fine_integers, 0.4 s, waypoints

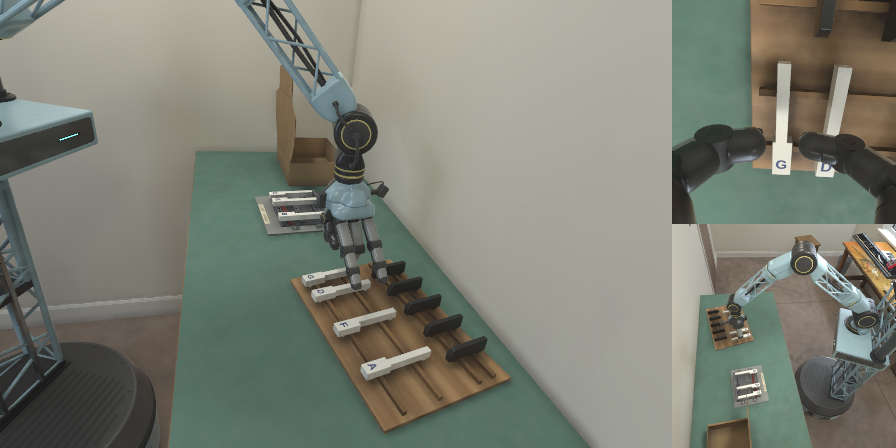R 795 153 85, 1 1 -100, 61 -79 0, 24, tips 0 -26 158, 30 124 158, 0 21 160, -30 124 157. Base. Camera 879 -593 555, -12 87 -47, 98 18 10
79469,15337,8469,-29693,-10044,-125,2389,0,-2592,15777,3034,12377,15772,0,2126,15960,-3034,12438,15725,0,0,0

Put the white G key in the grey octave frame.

79448,15359,7852,-29694,-10044,-136,1857,0,-2398,15753,3034,12459,15730,0,2164,16007,-3034,12427,15667,-1,1,3
